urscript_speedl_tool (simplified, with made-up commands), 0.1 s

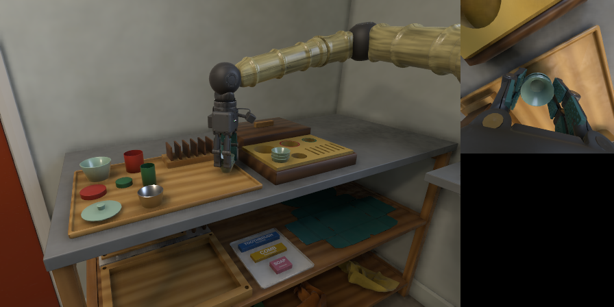R -15 300 749, 0 100 0, -31 0 -95, 51. Camera 349, 0 36 93, 100 1 0

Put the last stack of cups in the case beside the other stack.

speedl(in_tool([0.002, -0.005, -0.015, 0.00, 0.00, 0.00]), a=5)
rq_move(148)
